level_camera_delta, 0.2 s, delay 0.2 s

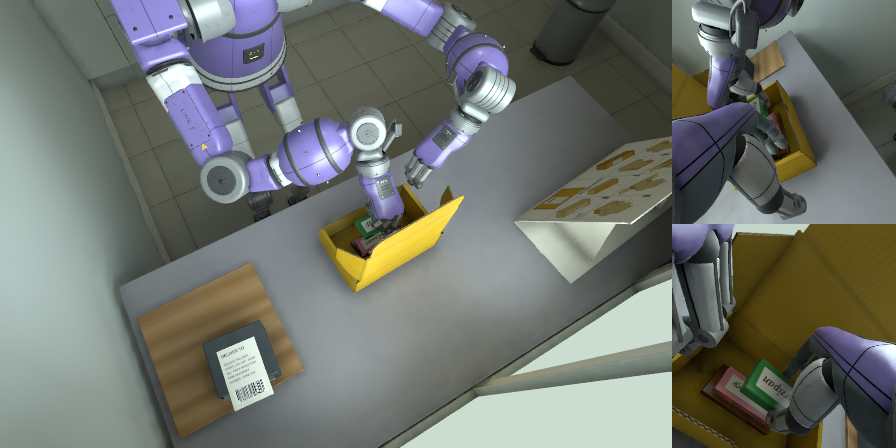R 114 828 388, -14 99 -8, 52 1 -86, 26, tips 14 18 124, 15 73 125, 7 45 63, -10 43 56. L 222 805 512, 5 100 5, 79 -7 61, 62, tips 15 -8 124, 21 -85 125, 4 -86 125, -13 -86 122. Base. Camera 935, 2 91 42, 100 -3 0

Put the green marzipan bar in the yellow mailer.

R503521495500500500486t500508499i501493499m500500502r500500502 L500500500500500500501t501500500i500500500m500500500r500501500 B500500500
